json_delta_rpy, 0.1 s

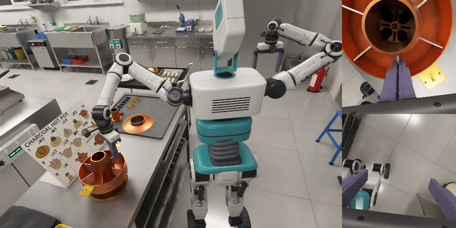R 300 -309 329, 0 0 -100, 0 -100 0, 128. L -107 564 138, 0 0 -100, 72 69 0, 2. Base. Camera -831 253 859, 82 2 -57, -4 -100 -8

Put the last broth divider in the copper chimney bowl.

{"left": {"position": {"x": 0.1, "y": 0.0, "z": -2.4}, "grip": 0.00}}
